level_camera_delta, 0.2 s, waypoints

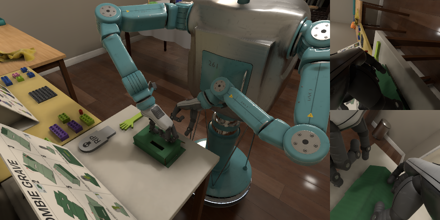R -13 530 500, -1 100 1, 76 1 -65, 29, tips 16 17 107, 16 77 107, 6 44 75. L 46 532 556, -39 80 -46, 76 0 -65, 45, tips 15 -5 124, 15 -87 126, 6 -44 74. Base. Camera 1337, -1 62 78, 100 1 0

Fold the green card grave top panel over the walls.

R501502501500500500500t501500500i500501501m500500500 L498499498500500500501t500500500i500500500m500500500 B500500500
